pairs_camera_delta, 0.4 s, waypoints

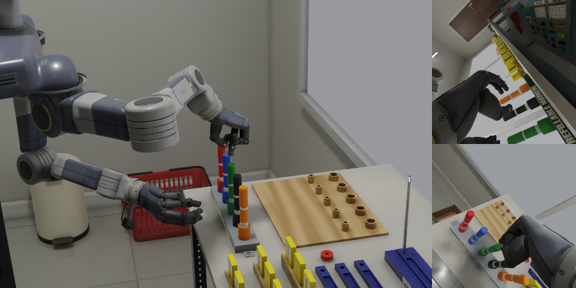R 36 19 1732, 6 91 41, 86 -26 45, 0, tips 21 45 81, 17 48 125, 6 44 74, -10 40 66, -22 39 60. L -48 157 1689, 100 -2 8, -8 -40 91, 33, tips 15 -23 124, 24 -70 125, 6 -71 125, -10 -40 66, -21 -39 59. Base. Camera 905, -4 -91 -41

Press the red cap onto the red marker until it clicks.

R: position x=-17 y=-35 z=+81 rotation rx=+0.0 ry=-0.8 rz=+0.7 thumb thumb_x=+1 thumb_y=+0 thumb_z=+0 index index_x=+0 index_y=+0 index_z=+0 middle middle_x=+0 middle_y=+0 middle_z=+0 ring ring_x=+0 ring_y=+0 ring_z=+0 little little_x=+0 little_y=+0 little_z=+0 | L: position x=+0 y=+0 z=+0 grip=-1 thumb thumb_x=+0 thumb_y=+0 thumb_z=+0 index index_x=+0 index_y=+0 index_z=+0 middle middle_x=+0 middle_y=+0 middle_z=+0 ring ring_x=+0 ring_y=+0 ring_z=+0 little little_x=+0 little_y=+0 little_z=+0 | base forward=+0 left=+0 turn_left=+0.0
